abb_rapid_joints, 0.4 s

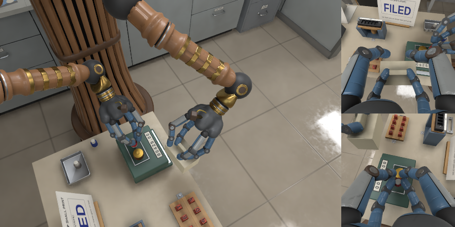R joints 39 95 -124 134 21 -72 -114, 633 -117 157, 69 8 -72, -42 -77 -48, 19, tips 0 -19 177, 17 0 176, 2 20 178, -20 -2 178. L joints -37 98 120 82 -67 -94 0, 780 -12 215, 2 -74 -67, -69 -50 53, 61, tips 0 39 179, 40 0 179, 3 -41 179, -41 3 179. Torso joints 376. Camera 1051 -263 995, -44 33 -84, 57 82 3
T_ROB_R: MoveAbsJ [39.2,94.8,-124.3,134.0,21.0,-72.2,-114.4], vmax, fine, tool0;
T_ROB_R: g_MoveTo 19.1;
T_ROB_R: Set_thumb [0.0,-18.5,176.7];
T_ROB_R: Set_index [16.7,0.0,176.3];
T_ROB_R: Set_middle [2.1,20.2,177.7];
T_ROB_R: Set_ring [-19.8,-2.3,177.7];
T_ROB_L: MoveAbsJ [-37.3,98.0,120.3,81.8,-67.2,-94.4,-0.1], vmax, fine, tool0;
T_ROB_L: g_MoveTo 60.6;
T_ROB_L: Set_thumb [0.0,39.0,178.8];
T_ROB_L: Set_index [39.9,0.2,179.1];
T_ROB_L: Set_middle [3.0,-41.3,179.0];
T_ROB_L: Set_ring [-40.9,2.5,179.1];
Set_torso [375.9];

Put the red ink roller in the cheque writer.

T_ROB_R: MoveAbsJ [39.0,94.0,-124.8,133.7,20.0,-72.8,-113.8], vmax, fine, tool0;
T_ROB_R: g_MoveTo 15.6;
T_ROB_R: Set_thumb [0.0,-18.4,176.7];
T_ROB_R: Set_index [16.5,0.0,175.9];
T_ROB_R: Set_middle [0.2,16.9,176.0];
T_ROB_R: Set_ring [-16.6,-0.2,176.0];
T_ROB_L: g_MoveTo 45.8;
T_ROB_L: Set_thumb [0.0,39.7,178.9];
T_ROB_L: Set_index [39.9,0.2,179.2];
T_ROB_L: Set_middle [-26.4,-0.7,153.3];
T_ROB_L: Set_ring [-0.1,-25.6,153.3];
